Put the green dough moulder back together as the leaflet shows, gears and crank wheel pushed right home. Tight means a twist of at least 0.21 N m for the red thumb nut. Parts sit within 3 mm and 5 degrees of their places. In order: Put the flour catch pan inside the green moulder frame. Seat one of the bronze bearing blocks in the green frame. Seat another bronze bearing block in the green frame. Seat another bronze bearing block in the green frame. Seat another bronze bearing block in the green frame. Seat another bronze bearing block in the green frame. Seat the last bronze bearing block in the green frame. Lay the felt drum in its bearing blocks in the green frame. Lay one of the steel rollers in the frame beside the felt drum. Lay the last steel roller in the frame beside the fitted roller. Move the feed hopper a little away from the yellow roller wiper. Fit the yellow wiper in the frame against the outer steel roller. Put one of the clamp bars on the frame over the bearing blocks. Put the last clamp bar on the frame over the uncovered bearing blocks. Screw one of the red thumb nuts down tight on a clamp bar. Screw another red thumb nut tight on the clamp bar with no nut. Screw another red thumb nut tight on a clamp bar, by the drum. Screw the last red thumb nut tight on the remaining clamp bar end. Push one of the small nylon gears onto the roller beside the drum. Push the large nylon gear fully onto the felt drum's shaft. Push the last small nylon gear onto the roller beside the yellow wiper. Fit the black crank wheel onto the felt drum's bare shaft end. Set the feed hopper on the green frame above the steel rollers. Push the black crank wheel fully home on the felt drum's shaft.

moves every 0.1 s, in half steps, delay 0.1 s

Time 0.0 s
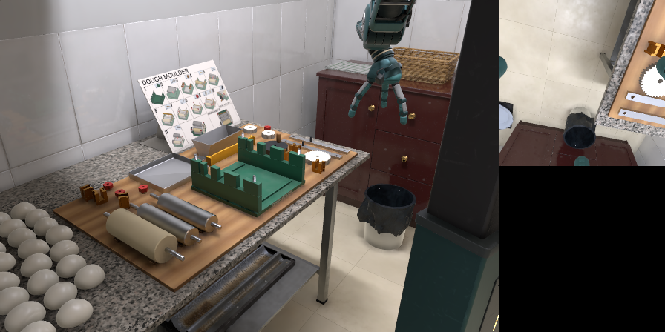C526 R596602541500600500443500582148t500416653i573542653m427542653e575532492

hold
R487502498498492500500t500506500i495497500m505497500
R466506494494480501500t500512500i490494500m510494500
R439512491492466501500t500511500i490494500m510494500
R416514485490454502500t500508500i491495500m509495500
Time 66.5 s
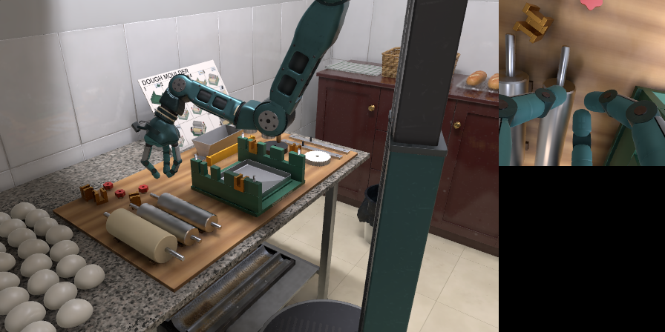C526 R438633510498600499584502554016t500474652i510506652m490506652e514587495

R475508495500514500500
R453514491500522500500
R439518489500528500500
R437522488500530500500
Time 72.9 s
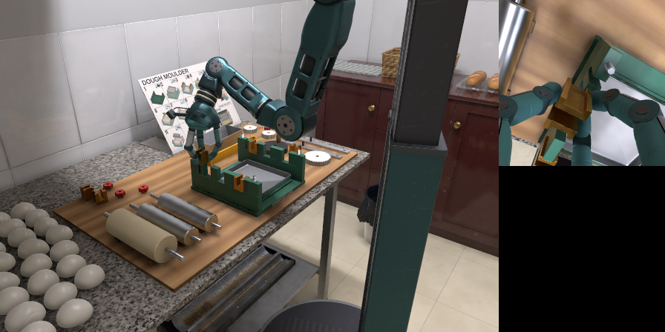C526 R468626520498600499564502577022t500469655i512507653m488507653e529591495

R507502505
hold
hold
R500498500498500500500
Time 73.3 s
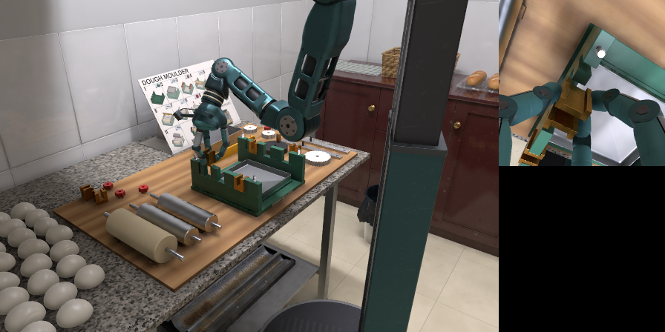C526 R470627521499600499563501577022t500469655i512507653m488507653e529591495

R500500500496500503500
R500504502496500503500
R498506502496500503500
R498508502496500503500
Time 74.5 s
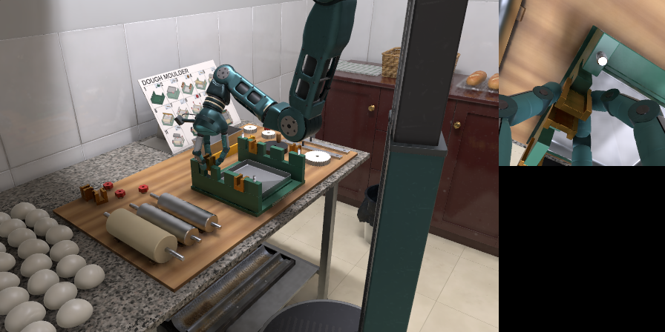C526 R470632521497600496563505577022t500469655i512507653m488507653e530591495

R500508500500500502500
R500510500
R500510500
R500510500
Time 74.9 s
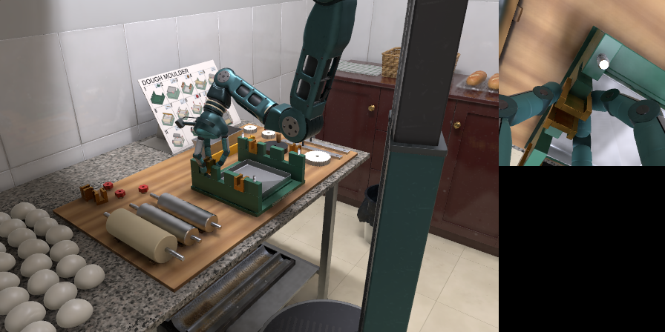C526 R470634521496600496563506577022t500469655i512507653m488507653e531592494

R500510500
R500510500
R498510500
R498508500
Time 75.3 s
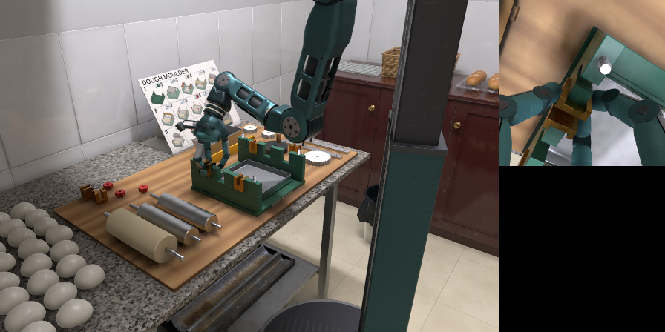C526 R470636521496600496563506577022t500469655i512507653m488507653e531592494

R500506500
R500504500
hold
hold
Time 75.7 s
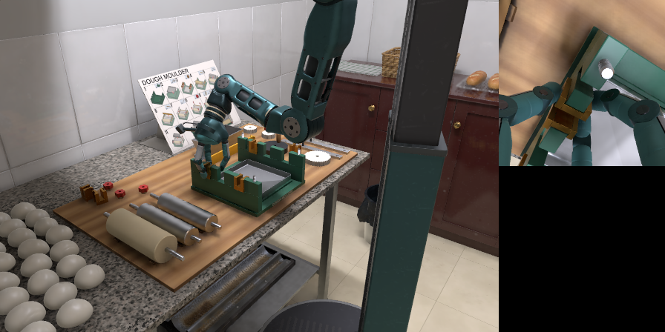C526 R470638521496600496563506577022t500469655i512507653m488507653e531592494

R500502500t500504498i499499500m501499500
R500498500t500501499i499500500m501500500
R498484500t500501500i501500500m499500500
R496466499t500501500i501501500m498501500
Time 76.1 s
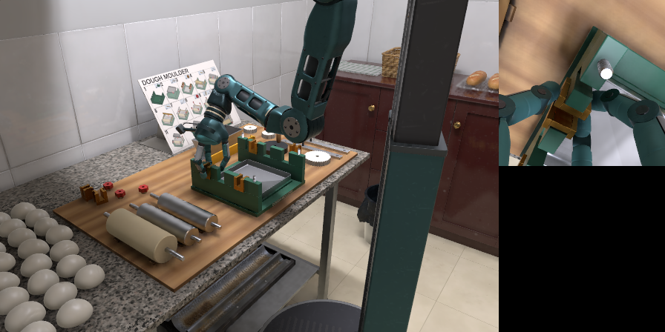C526 R470638522496600496563506577023t500467655i512507653m488507653e531592494

R487448498507492505500t500500499i502501500m498501500
R479440496514480510500t500498499i502501499m498501499
R466442494524468518500t500496500i505503499m495503499
R454448492533458522500t500494499i513507499m488507498
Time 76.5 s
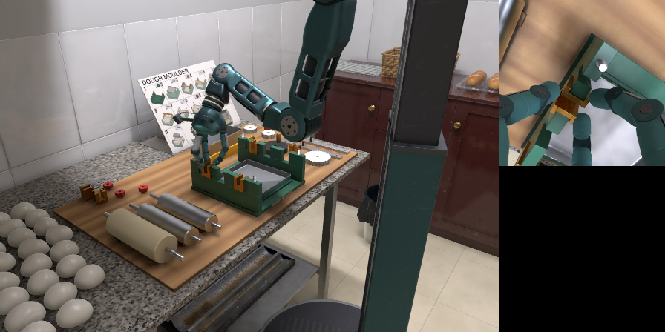C526 R467627522491600502555503583030t500466654i515509653m484509654e529591494

R446460492537450524500t500491498i516509500m484509499
R444472492539444523500t500494498i513507500
R444482494539440523500t500499499
R446488492539440521500t500503500
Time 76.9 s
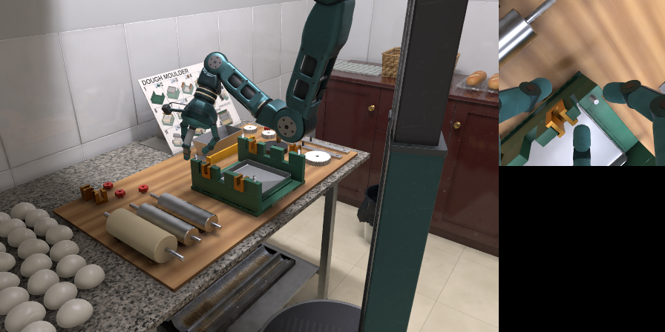C526 R456620521472594520526487596057t500458653i529517653m470517652e527591493

R447494490538438517500t500505500
R447498490538436515500
R451502491535436514500
R453504491535436512500
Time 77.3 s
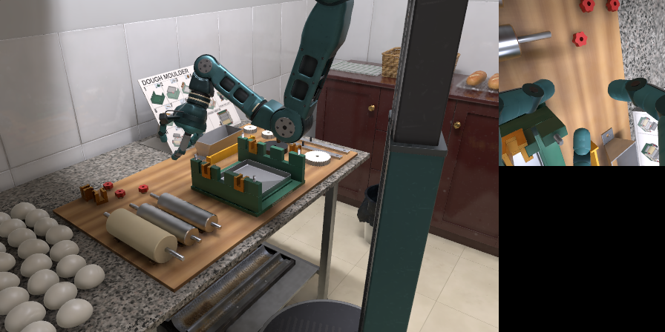C526 R444618519449582527486461591058t500462653i532519653m468519652e524590492

R453502491536436509500
R455500490536436505500
R457500490533434504500
R457498490533434502500
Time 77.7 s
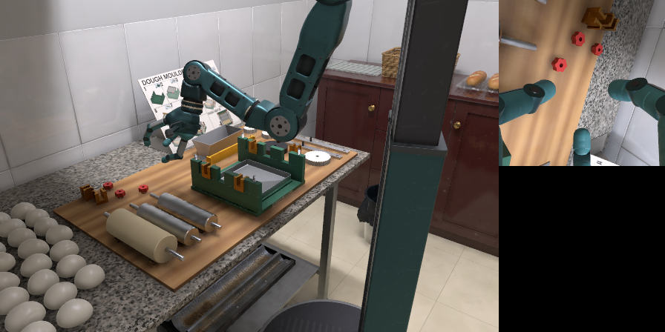C526 R434618517433572519452439562058t500463653i532519653m468519652e520589492

R459498489535434500500
R461496489535432500500
R463494489532432498500
R463492489532434498500
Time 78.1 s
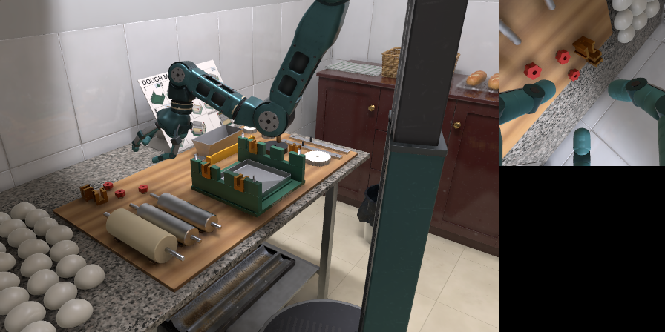C526 R425618514427569501432428516058t500463653i532519653m468519652e513587494

R463490489534434496500
R464490491534434496500
R464490491534434496500
R464490491533434494500
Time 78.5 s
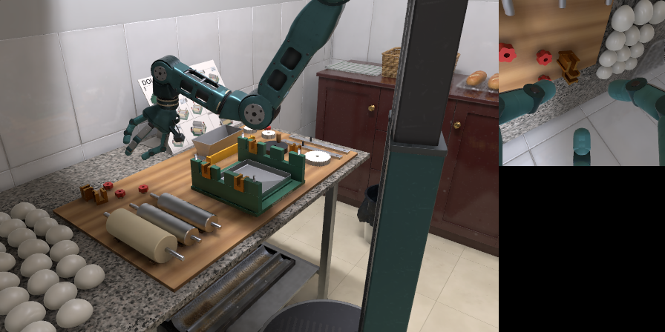C526 R416616511435573481437434459058t500463653i532519653m468519652e501581496

R464490491533434494500
R464490491533434494500
R464488491534434496500
R464488491534434496500
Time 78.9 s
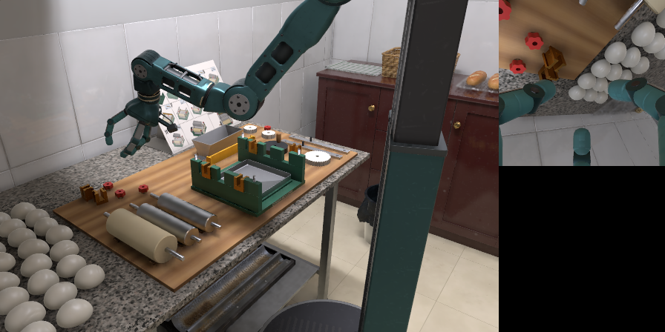C526 R409614510448581472461449424058t500463653i532519653m468519652e494576496

R462490495534434496500
R460492495534434496500
R459492498534436496500
R457492498536436497500
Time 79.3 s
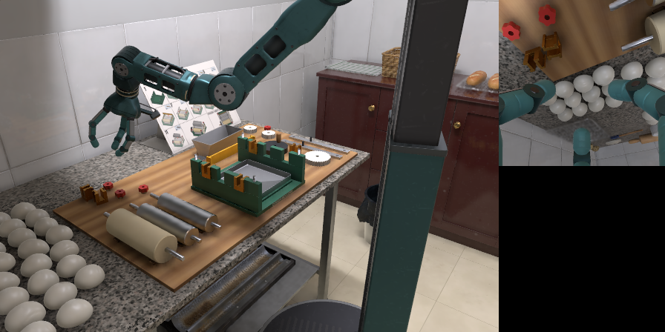C526 R402612508466590472503471404058t500463653i532519653m468519652e485569494

R459492500534438498500
R461494499532442498500
R467496500526452499500
R478498500520464498500
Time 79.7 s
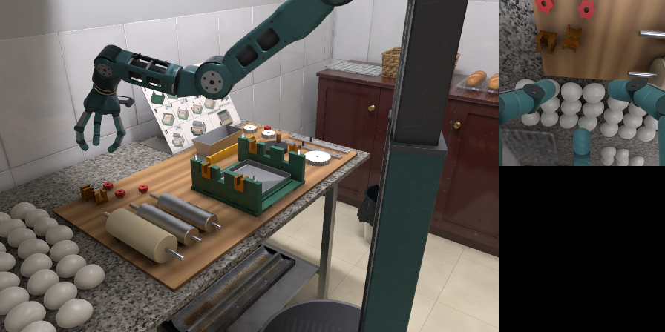C526 R392611508480597484550496414058t500463653i532519653m468519652e477560492

R488498500512482500500
hold
hold
R502500500498500500500
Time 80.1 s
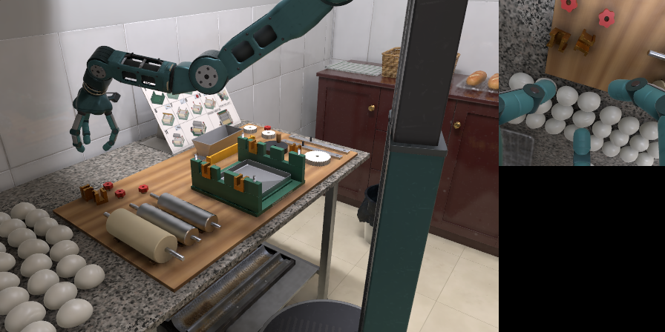C526 R390611509483598489560502420058t500463653i532519653m468519652e476558492

hold
hold
hold
R500508500e500508500
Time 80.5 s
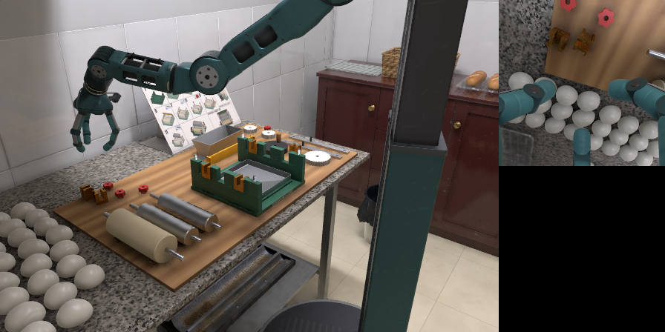C526 R390611509483598488560501420058t500463653i532519653m468519652e476559492

R500520500e500520500
R500534500e500534500
R498546500e500542500
R498556500e500546500
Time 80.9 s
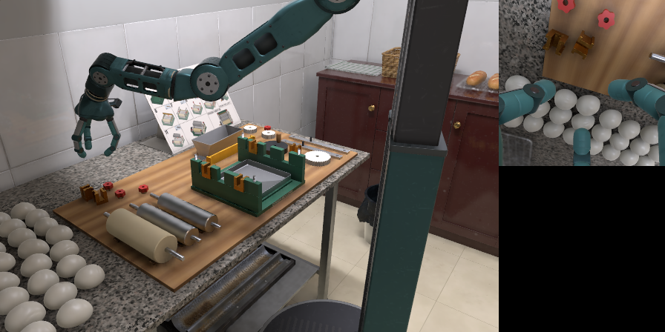C526 R390618509483598488560501420058t500463653i532519653m468519652e476565492

R500552500e502546500
R502544500e502546500
R500542500e502544500
R500542500e500544500
